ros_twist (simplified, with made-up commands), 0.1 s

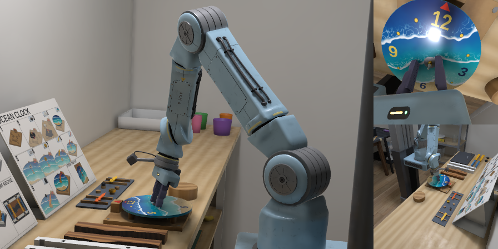R 420 -283 54, 24 14 -96, 48 -88 -1, 35. Base. Camera 118 1311 534, 14 -98 -17, -99 -15 5

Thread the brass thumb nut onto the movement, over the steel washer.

twist: {linear: {x: -0.002, y: -0.004, z: 0.035}, angular: {x: 0.00, y: 0.00, z: 0.00}}
gripper: {position: 0.035}
cmd_vel: {linear: {x: 0.000, y: 0.000}, angular: {z: 0.00}}
